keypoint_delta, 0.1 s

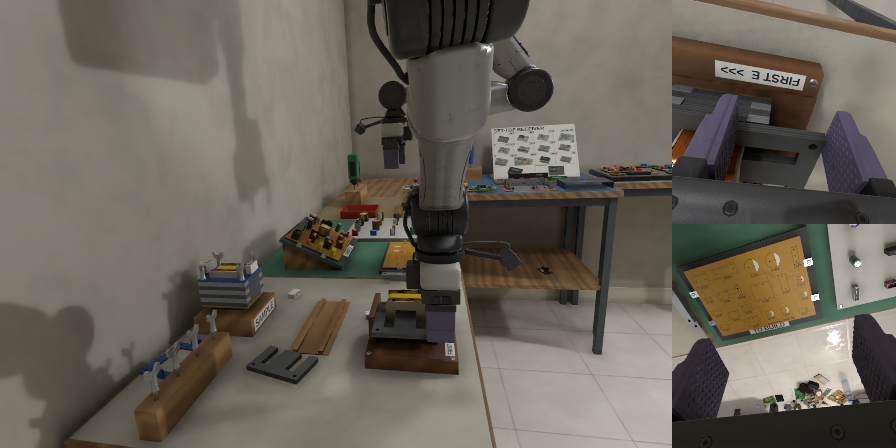R 153 125 1125, 0 100 0, 30 0 95, 94. L 137 307 563, 0 100 0, -21 0 -98, 64. Base. Camera 379, -2 25 97, 100 7 0

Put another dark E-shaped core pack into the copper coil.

R500500500 L505499519501500510496500491 B500500500
